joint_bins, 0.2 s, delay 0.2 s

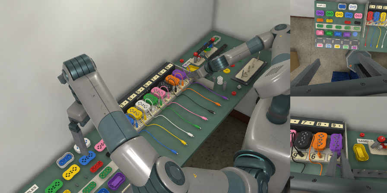R joints 98 84 -117 131 -149 62 -97, 558 -496 66, 68 -20 -71, -29 -96 0, 11. L joints 154 41 -127 78 -49 110 -152, 523 378 522, 0 0 -100, 0 -100 0, 128. Torso joints 615. Base. Camera 68 801 1264, 38 -60 -70, -88 -48 -7

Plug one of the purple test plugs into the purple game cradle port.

124 126 127 126 123 126 132 1 128 128 128 128 128 128 128 255 128 128 128 128
